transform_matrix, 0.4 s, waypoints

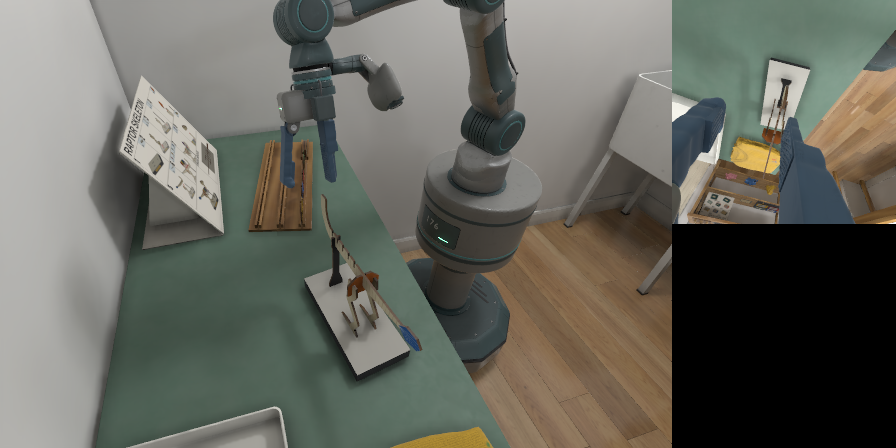R 618 65 271, 6 34 -94, -98 21 1, 62. Camera 923 532 649, -43 -61 -66, -82 57 0
matrix: -0.199 -0.978 0.064 0.618 -0.918 0.209 0.336 0.065 -0.342 0.008 -0.940 0.271; gripper: 0.062

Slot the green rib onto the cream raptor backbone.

matrix: -0.424 -0.896 0.135 0.597 -0.837 0.444 0.321 0.018 -0.347 0.023 -0.937 0.305; gripper: 0.065
